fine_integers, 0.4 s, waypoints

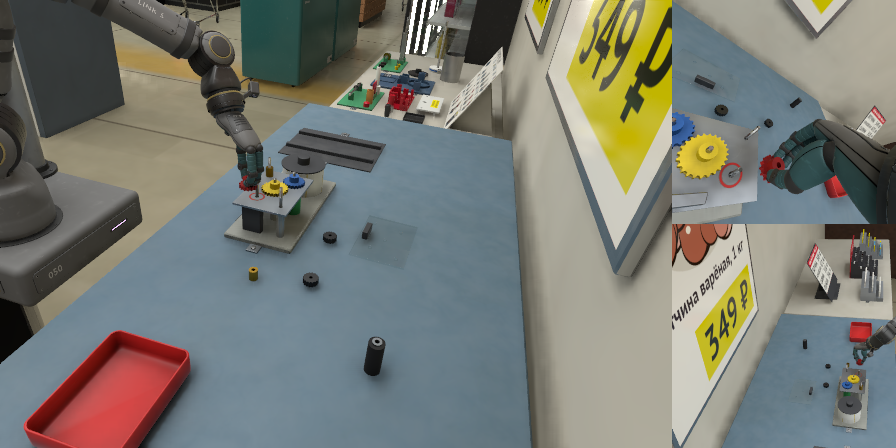R 424 179 137, 0 0 -100, 80 -60 0, 13, tips 13 26 104, 17 52 105, 4 50 105. Base. Camera 759 -486 528, -20 81 -55, 95 29 9
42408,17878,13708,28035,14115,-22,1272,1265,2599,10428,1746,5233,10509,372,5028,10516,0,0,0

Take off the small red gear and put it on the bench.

42186,9343,8130,29754,10020,6,0,1365,3599,10128,1695,4647,10322,391,4703,10389,-16,5,1
